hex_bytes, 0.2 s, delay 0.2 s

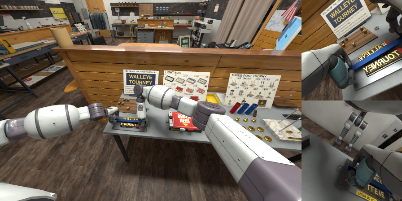R -59 648 467, 0 100 0, -10 0 -100, 5, tips 24 39 134, 27 73 136, 9 55 79. L -275 650 490, 0 100 -1, -9 -1 -100, 5, tips 24 -39 134, 27 -73 136, 9 -56 79. Base. Head 7 42. Camera 688, 0 67 74, 100 0 0

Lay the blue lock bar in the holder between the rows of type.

7FD80B83B801802810FFF8008008008008008008008008007FC8008437FF7E6811FFF800800800800800800800800800800800800800800
